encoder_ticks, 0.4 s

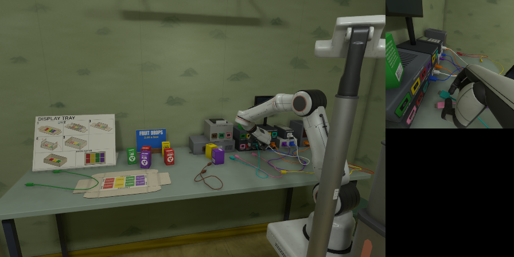R joints -13 22 95 -70 79 119, 701 -23 871, 41 -7 -91, -16 -99 0, 5, tips 25 47 154, 26 82 157, 9 65 87, -15 62 78, -32 60 71. Torso joints 344. Base. Camera -563 670 1391, 94 -21 -27, -21 -98 1
1896,2297,3123,1248,2951,3406,5,25,47,154,26,82,157,9,65,87,-15,62,78,-32,60,71,344,0,0,2048

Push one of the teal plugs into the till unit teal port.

1944,2309,3146,1252,2821,3423,0,27,68,144,30,63,146,9,64,88,-15,62,79,-31,60,72,344,0,0,2048
